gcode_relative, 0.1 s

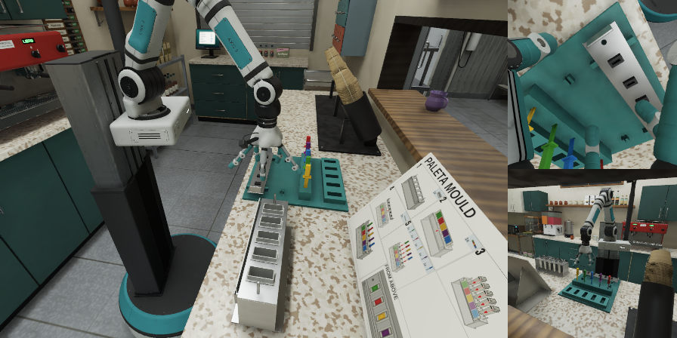R 470 -170 123, 0 1 -100, 21 98 1, 103, tips 0 -63 146, 110 -35 132, 34 47 146, -34 47 147, -111 -36 131. Base. Camera 403 -874 561, 3 84 -54, 100 -4 0

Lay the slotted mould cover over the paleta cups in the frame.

G91 G1 X-0.4 Y23.0 Z-5.9 A-0.2 B0.0 C-0.3 S85.6
M100 (thumb) 0.0 2.2 -0.1
M100 (middle) -2.1 -3.2 -0.1
M100 (ring) 2.1 -2.8 -0.1
